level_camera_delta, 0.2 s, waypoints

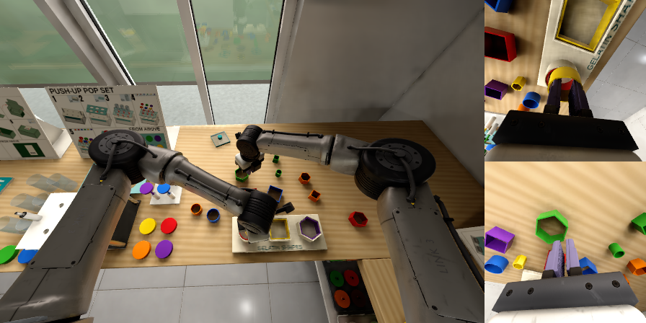R 27 557 324, 0 100 0, 82 0 57, 8. L 35 536 99, 0 100 0, 17 0 -98, 16. Base. Camera 627, 0 84 54, 100 0 0

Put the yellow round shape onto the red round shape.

R500500500500500500501 L500500500500500500503 B500500514
